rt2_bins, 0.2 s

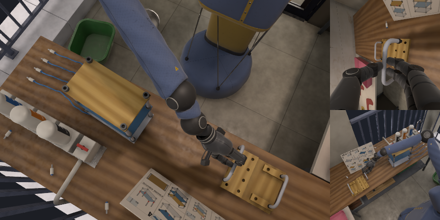R 802 263 221, 3 72 -70, -2 -70 -72, 5, tips 0 -15 175, 15 12 178, -15 12 177. Base. Camera 984 83 1112, -25 -14 -96, -47 88 0

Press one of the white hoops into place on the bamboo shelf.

0 130 93 145 127 127 125 255 128 128 128 128 128 128 128 128 128 128 128 128
